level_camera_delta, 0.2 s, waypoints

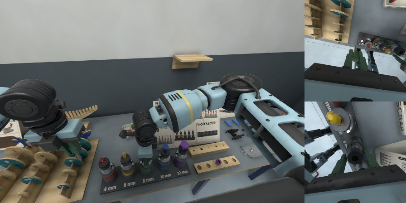R -27 455 227, 0 100 1, -7 -1 100, 54. L -264 331 183, -1 100 1, 99 1 16, 15. Base. Head -10 36. Camera 605, 0 58 81, 100 0 0

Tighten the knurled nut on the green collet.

R500501500500501500455 L501500500501500500485 B500500500
